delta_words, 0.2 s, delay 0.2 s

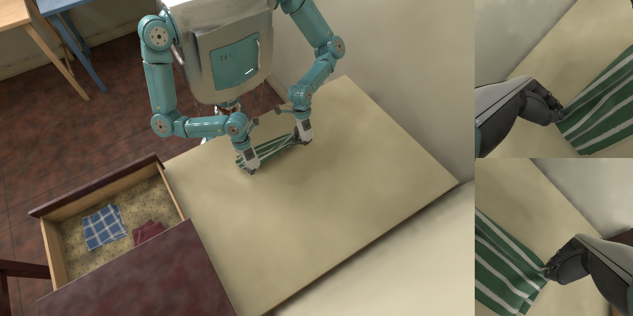R 18 934 452, -9 98 15, 47 17 -86, 0, tips 14 37 125, 21 50 125, 4 51 126. L 220 933 565, -8 98 16, -48 -18 86, 0, tips 15 -37 125, 22 -48 125, 5 -46 125. Base. Camera 1005, -3 89 46, 100 3 0

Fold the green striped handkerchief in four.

R right 32 down 40 near 57 tipaway 2 tipleft 1t502518493i499488495m501495497 L right 31 down 40 near 56 tipaway 2 tipleft 2t501482493i498512495m500505497 B500500500
